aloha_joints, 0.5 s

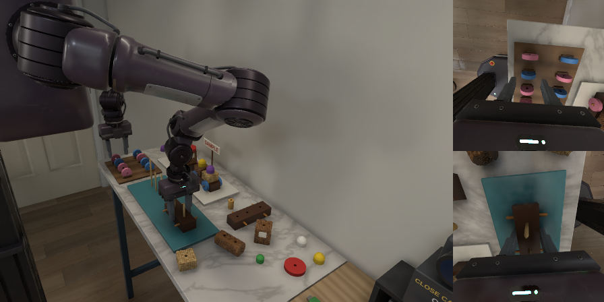R joints 75 25 -118 105 -60 -22 77, 332 -81 36, 0 0 -100, -100 -1 0, 43. L joints 81 84 -123 122 -53 -22 32, 277 341 73, 0 0 -100, 100 1 0, 51. Torso joints 856. Base. Camera 10 -756 604, 53 73 -43, 82 -57 4
[1.409, 1.459, -2.139, 2.135, -0.932, -0.381, 0.559, 0.46, 1.312, 0.440, -2.056, 1.840, -1.044, -0.379, 1.344, 0.40, 0.856, 0.000, 0.000, 0.000]

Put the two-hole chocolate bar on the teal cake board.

[1.409, 1.459, -2.139, 2.134, -0.932, -0.380, 0.560, 0.46, 1.311, 0.438, -2.055, 1.837, -1.045, -0.378, 1.344, 0.52, 0.856, 0.000, 0.000, 0.000]
